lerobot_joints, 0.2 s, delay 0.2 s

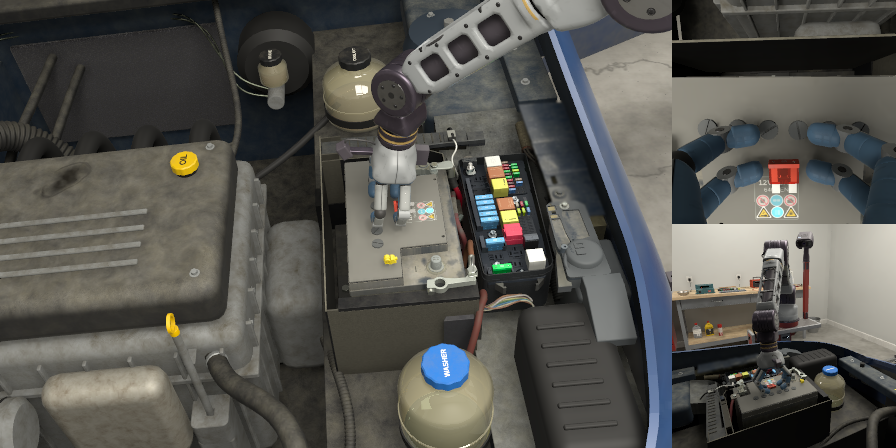R joints 31 51 81 8 39 53, 897 -344 6, 17 0 -98, -1 -100 0, 38, tips 18 -27 131, 18 27 131, -18 27 131, -18 -27 131. Torso joints 388. Camera 923 535 889, 5 -70 -72, -99 4 -11
{"j1.pos": 31.5, "j2.pos": 51.3, "j3.pos": 81.4, "j4.pos": 8.3, "j5.pos": 39.0, "j6.pos": 52.9, "grip.pos": 30, "thumb_x.pos": 18.4, "thumb_y.pos": -27.0, "thumb_z.pos": 130.8, "index_x.pos": 18.4, "index_y.pos": 27.2, "index_z.pos": 130.5, "middle_x.pos": -18.4, "middle_y.pos": 27.0, "middle_z.pos": 130.9, "ring_x.pos": -18.4, "ring_y.pos": -27.0, "ring_z.pos": 130.6, "t1.pos": 388.1}

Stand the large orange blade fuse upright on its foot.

{"j1.pos": 31.5, "j2.pos": 51.6, "j3.pos": 81.4, "j4.pos": 8.3, "j5.pos": 38.7, "j6.pos": 52.9, "grip.pos": 30, "thumb_x.pos": 18.4, "thumb_y.pos": -26.9, "thumb_z.pos": 130.8, "index_x.pos": 18.4, "index_y.pos": 27.1, "index_z.pos": 130.5, "middle_x.pos": -18.4, "middle_y.pos": 26.4, "middle_z.pos": 130.8, "ring_x.pos": -18.4, "ring_y.pos": -26.5, "ring_z.pos": 130.6, "t1.pos": 388.1}
